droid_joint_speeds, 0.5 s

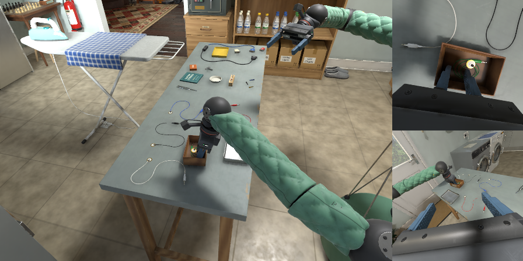R joints 61 78 -47 136 -105 39 26, 651 -257 1082, 68 62 -38, 65 -76 -6, 110. L joints 74 27 -71 83 -119 88 49, 952 89 818, 29 -1 -96, -4 -100 0, 31. Torso joints 537. Camera 880 693 1447, 10 -76 -65, -99 -10 -4

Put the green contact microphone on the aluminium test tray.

[0.00, 0.00, 0.00, 0.00, 0.00, 0.00, 0.00, 0.00, 0.00, 0.00, 0.00, -0.01, 0.00, 0.00, -0.01, 0.95, 0.000]
